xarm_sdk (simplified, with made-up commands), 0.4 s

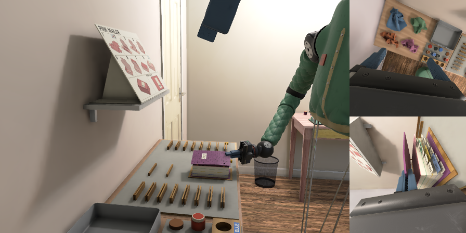R 461 -294 96, 94 35 -4, 4 -23 -97, 4. L 586 762 604, 36 2 -93, 4 -100 0, 110. Base. Camera 599 1050 573, 9 -97 -21, -100 -9 -1
right.set_servo_cartesian([461.4, -294.0, 95.7, -92.5, -13.0, -69.2])
right.set_gripper_position(28)
left.set_servo_cartesian([586.4, 761.6, 604.3, -179.9, -21.2, 2.5])
left.set_gripper_position(850)
base.move(0.0, 0.0, 0.0)

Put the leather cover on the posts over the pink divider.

right.set_servo_cartesian([461.4, -293.9, 87.5, -92.4, -13.0, -69.2])
right.set_gripper_position(0)
left.set_servo_cartesian([586.3, 761.4, 604.4, -179.9, -21.2, 2.5])
